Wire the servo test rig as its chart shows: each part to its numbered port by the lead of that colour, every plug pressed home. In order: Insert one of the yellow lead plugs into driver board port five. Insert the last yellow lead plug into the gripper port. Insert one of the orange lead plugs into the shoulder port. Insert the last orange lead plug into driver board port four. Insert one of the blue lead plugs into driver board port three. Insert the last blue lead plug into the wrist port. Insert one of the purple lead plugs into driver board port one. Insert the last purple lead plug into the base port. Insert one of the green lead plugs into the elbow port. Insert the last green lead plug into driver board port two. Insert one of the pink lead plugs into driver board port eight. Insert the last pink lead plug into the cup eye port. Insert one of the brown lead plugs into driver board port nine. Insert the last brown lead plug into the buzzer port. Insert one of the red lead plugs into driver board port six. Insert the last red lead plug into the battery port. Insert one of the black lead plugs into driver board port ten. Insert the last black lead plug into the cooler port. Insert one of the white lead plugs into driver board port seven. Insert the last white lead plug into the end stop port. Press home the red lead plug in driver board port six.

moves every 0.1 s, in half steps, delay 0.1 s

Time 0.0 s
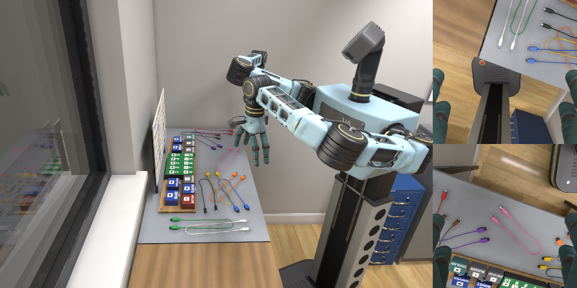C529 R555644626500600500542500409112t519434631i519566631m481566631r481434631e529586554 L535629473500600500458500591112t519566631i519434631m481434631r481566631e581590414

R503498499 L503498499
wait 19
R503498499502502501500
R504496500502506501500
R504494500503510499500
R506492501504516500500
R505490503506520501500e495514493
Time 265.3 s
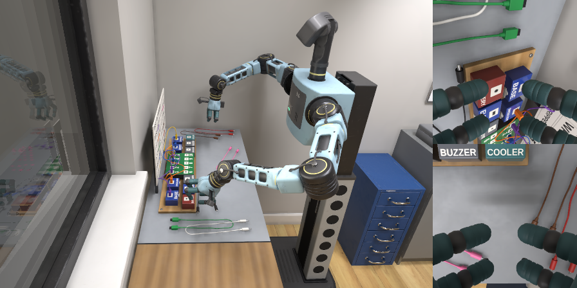C529 R501680638488599499494500600020t519482609i519518609m481518609r481482609e574607673 L487690485445579526417448480026t519521609i519479609m481479609r481521609e577622427

L493514472525446454500
L490514475520444454500e463498517
L490514475516442454500e456502523
L487514476510440456500
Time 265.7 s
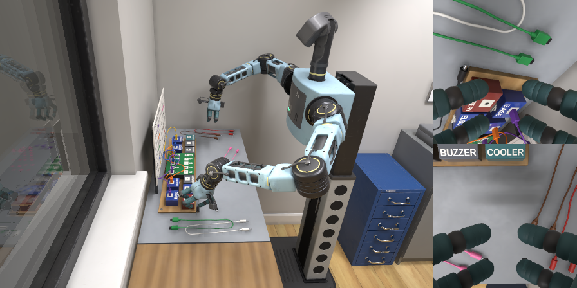C529 R501680638488599499494500600020t519482609i519518609m481518609r481482609e574607673 L486693480460589523419478445026t519521609i519479609m481479609r481521609e572623430

L487514476507438459500
L485516477501436461500
L482518478499434462500
L479520479497432465500
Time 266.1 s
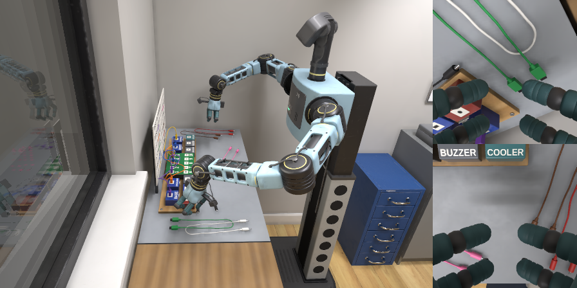C529 R501680638488599499494500600020t519482609i519518609m481518609r481482609e574608673 L483696475478596515443499418026t519521609i519479609m481479609r481521609e564624434

L477524480493432468500
L477528480492430471500
L477532482490432475500
L482534487489444481500
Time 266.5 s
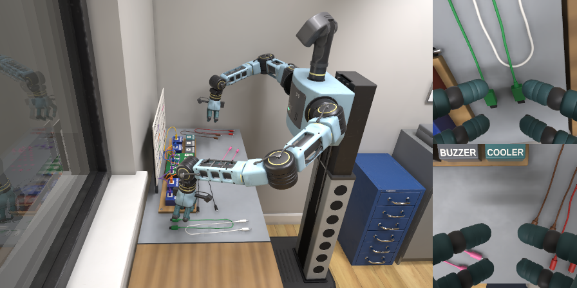C529 R501680638488599499494500600020t519482609i519518609m481518609r481482609e574608673 L479701472494600506484505401026t519521609i519479609m481479609r481521609e555626443

L486534491490460488500
L494524495494478495500
L499512497
hold
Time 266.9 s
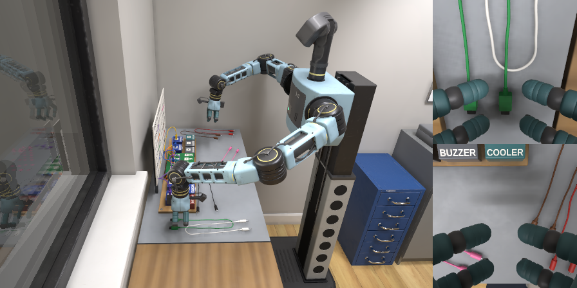C529 R501680638488599499494500600020t519482609i519518609m481518609r481482609e574608673 L477706470501600500507500400026t519521609i519479609m481479609r481521609e549629452

hold
hold
L500522500499502502500
L498544499
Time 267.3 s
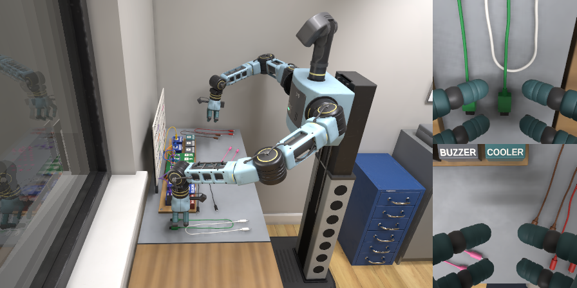C529 R501680638488599499494500600020t519482609i519518609m481518609r481482609e574608673 L477706470500600500508500400026t519521609i519479609m481479609r481521609e548629452

L500550500
L500540500
L503530499
L503520499e496504513
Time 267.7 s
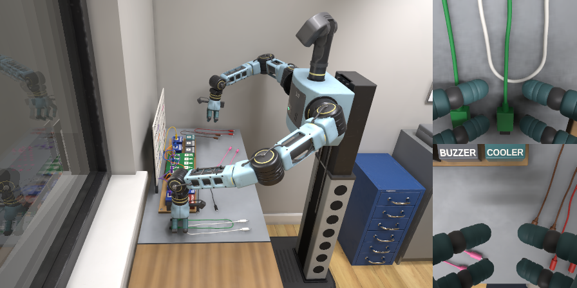C529 R501680638488599499494500600020t519482609i519518609m481518609r481482609e574608673 L476715470500600500507500400026t519521609i519479609m481479609r481521609e547633456

L503512499e496500509
L503508499
hold
hold
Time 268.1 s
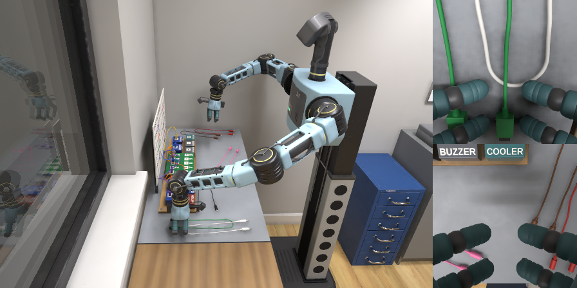C529 R501680638488599499494500600020t519482609i519518609m481518609r481482609e574608673 L476716470500600500507500400025t519521608i519479609m481479609r481521609e547633457

Lt500500502i500501500m500501500r500499500
Lt500496501i500505500m500505500r500495500
hold
L502506501t500502501i500505500m500505500r500495500
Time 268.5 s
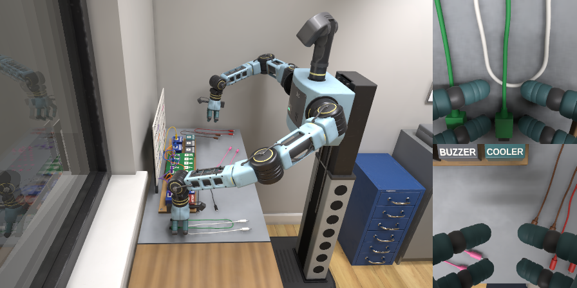C529 R501680638488599499494500600020t519482609i519518609m481518609r481482609e574608673 L476716470500600499507499400021t519519608i519482609m481481609r481519609e547633457

Li500504500m500504500r500495500
L504504502i500504501m500504501r500495501
Li500504501m500502501r500498501
L503504499502502501500i500505500m500499500r500501500
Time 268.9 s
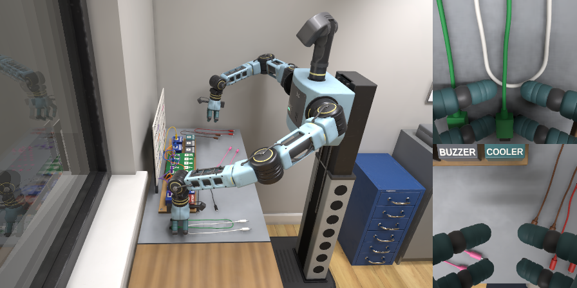C529 R501680638488599499494500600020t519482609i519518609m481518609r481482609e574608673 L476716470500600499507499400017t519520607i519487609m481485609r481514609e547633457

Li500505500
Li500505500
Li500505500
L504506497i500505500
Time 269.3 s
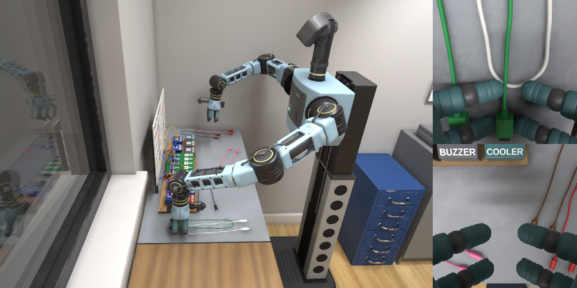C529 R501680638488599499494500600020t519482609i519518609m481518609r481482609e574608673 L476716470500600500506500400012t519520607i519492609m481484609r481515609e547633457

Li500505500
Li500505500
Li500505500
Lt500501501i500501499m500501499r500499499
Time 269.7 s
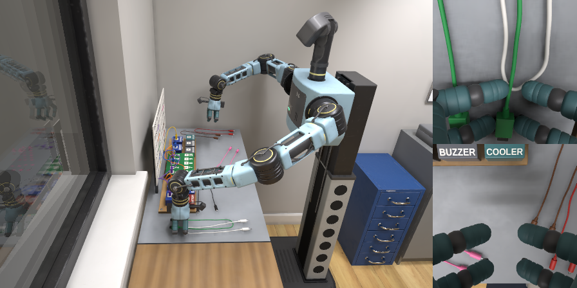C529 R501680638488599499494500600020t519482609i519518609m481518609r481482609e574608673 L476716470500600500506500400009t519521607i519496609m481484609r481516609e547633457

Lt500499500i500502497m500504498r500496498
Lt500497500i500504496m500506497r500494497
Lt500497500i500505496m500506497r500493497
Lm500506497
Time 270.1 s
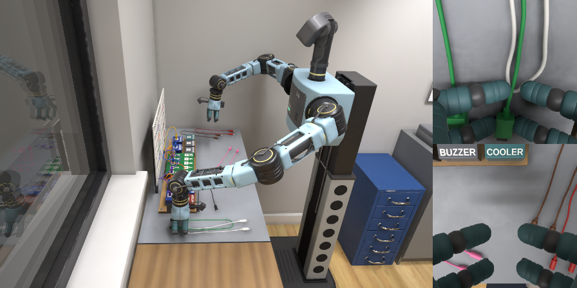C529 R501680638488599499494500600020t519482609i519518609m481518609r481482609e574608673 L476716470500600500506500400006t519519607i519497608m481486608r481514608e547633457

L503506499t500497499i500504497r500494497
Li500504498m500506497
hold
Lr500494497
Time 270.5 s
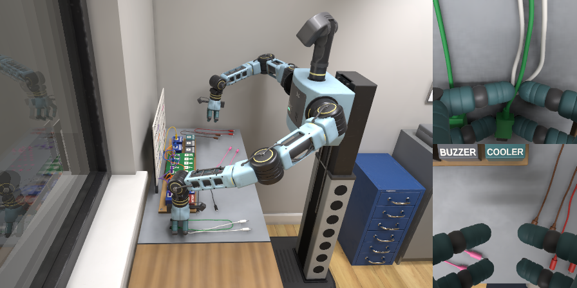C529 R501680638488599499494500600020t519482609i519518609m481518609r481482609e574608673 L477716470500600500506500400002t519518607i519500606m481486608r481513608e547633457

Lm500507497
L502502501
L502494501
L503482499
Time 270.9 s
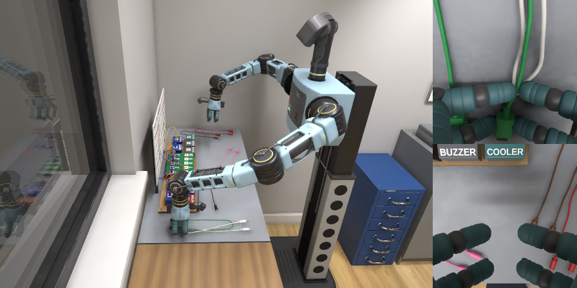C529 R501680638488599499494500600020t519482609i519518609m481518609r481482609e574608673 L477716470500600500506500400001t519518607i519501606m481486608r481514609e547633457

L503466499r500493496
L503454499t500498500i500503499
L503454499
L504460497m500507496r500492496
